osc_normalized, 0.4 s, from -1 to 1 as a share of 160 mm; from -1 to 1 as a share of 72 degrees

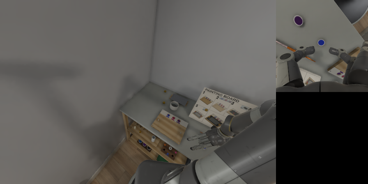R 336 -291 61, 0 4 -100, -12 99 4, 42, tips 0 -34 158, 30 125 157, 0 31 160, -30 125 157. Base. Camera 23 166 808, 73 9 -68, 12 -99 0

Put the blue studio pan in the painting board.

[0.006, 0.007, 0.018, -0.006, -0.001, -0.146, 0.45, 0.000, 0.000, 0.000, 0.000, 0.000, 0.000, 0.000, 0.000, 0.000, 0.000, 0.000, 0.000, 0.000, 0.000, 0.000]
